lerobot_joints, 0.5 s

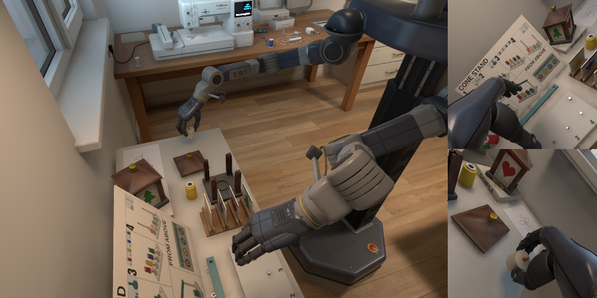R joints 64 65 -77 72 66 -51 -12, 611 -385 78, 11 -5 -99, 96 25 10, 31, tips 15 23 124, 24 68 126, 6 68 125, -10 40 60, -21 39 55. L joints -11 72 43 66 -17 -98 -48, 652 240 231, 0 0 -100, -92 40 0, 96, tips 15 12 123, 21 -106 124, 4 -106 125, -12 -107 122, -28 -104 102. Torso joints 521. Camera 834 446 728, -31 -68 -67, -90 43 -2
{"right_j1.pos": 63.6, "right_j2.pos": 64.6, "right_j3.pos": -77.4, "right_j4.pos": 72.2, "right_j5.pos": 65.7, "right_j6.pos": -50.5, "right_j7.pos": -11.9, "right_grip.pos": 32, "right_thumb_x.pos": 15.2, "right_thumb_y.pos": 22.7, "right_thumb_z.pos": 124.3, "right_index_x.pos": 23.8, "right_index_y.pos": 68.4, "right_index_z.pos": 125.5, "right_middle_x.pos": 5.8, "right_middle_y.pos": 68.0, "right_middle_z.pos": 125.4, "right_ring_x.pos": -9.8, "right_ring_y.pos": 39.9, "right_ring_z.pos": 60.2, "right_little_x.pos": -20.6, "right_little_y.pos": 39.1, "right_little_z.pos": 54.6, "left_j1.pos": -11.0, "left_j2.pos": 71.9, "left_j3.pos": 42.7, "left_j4.pos": 66.0, "left_j5.pos": -17.2, "left_j6.pos": -97.8, "left_j7.pos": -47.9, "left_grip.pos": 100, "left_thumb_x.pos": 15.1, "left_thumb_y.pos": 12.0, "left_thumb_z.pos": 123.1, "left_index_x.pos": 21.1, "left_index_y.pos": -105.7, "left_index_z.pos": 124.2, "left_middle_x.pos": 4.0, "left_middle_y.pos": -106.2, "left_middle_z.pos": 125.3, "left_ring_x.pos": -12.5, "left_ring_y.pos": -106.9, "left_ring_z.pos": 121.5, "left_little_x.pos": -28.1, "left_little_y.pos": -104.4, "left_little_z.pos": 102.2, "t1.pos": 521.5}

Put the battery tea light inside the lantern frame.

{"right_j1.pos": 60.8, "right_j2.pos": 74.4, "right_j3.pos": -73.7, "right_j4.pos": 82.9, "right_j5.pos": 61.3, "right_j6.pos": -62.0, "right_j7.pos": 9.0, "right_grip.pos": 17, "right_thumb_x.pos": 16.2, "right_thumb_y.pos": 37.8, "right_thumb_z.pos": 121.2, "right_index_x.pos": 22.5, "right_index_y.pos": 60.0, "right_index_z.pos": 123.6, "right_middle_x.pos": 5.8, "right_middle_y.pos": 60.9, "right_middle_z.pos": 123.3, "right_ring_x.pos": -9.8, "right_ring_y.pos": 41.3, "right_ring_z.pos": 57.5, "right_little_x.pos": -21.0, "right_little_y.pos": 40.2, "right_little_z.pos": 51.5, "left_j1.pos": -10.9, "left_j2.pos": 71.9, "left_j3.pos": 42.7, "left_j4.pos": 65.9, "left_j5.pos": -17.2, "left_j6.pos": -97.8, "left_j7.pos": -47.9, "left_grip.pos": 100, "left_thumb_x.pos": 15.1, "left_thumb_y.pos": 12.0, "left_thumb_z.pos": 123.1, "left_index_x.pos": 21.1, "left_index_y.pos": -105.7, "left_index_z.pos": 124.2, "left_middle_x.pos": 4.0, "left_middle_y.pos": -106.2, "left_middle_z.pos": 125.3, "left_ring_x.pos": -12.5, "left_ring_y.pos": -106.9, "left_ring_z.pos": 121.5, "left_little_x.pos": -28.1, "left_little_y.pos": -104.4, "left_little_z.pos": 102.2, "t1.pos": 521.6}
